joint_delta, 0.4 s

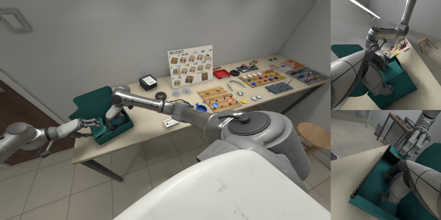R joints 44 22 -41 90 68 -80 -39, 615 -15 20, 0 -5 -100, -6 100 -5, 42, tips 14 22 134, 26 81 135, 7 80 135, -11 44 72. L joints 45 53 -52 93 132 -46 -74, 602 112 79, 2 -54 -84, -3 84 -54, 55, tips 13 -15 134, 26 -87 136, 6 -86 135, -11 -44 72. Torso joints 733. Base. Camera 117 -42 628, 54 -37 -76, -56 -83 0

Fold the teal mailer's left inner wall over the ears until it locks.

R499498490494490500499503t499500500i501506501m499500500r500500500 L618517339563350578684501t500500500i499501499m501499501r500500501 B500500500
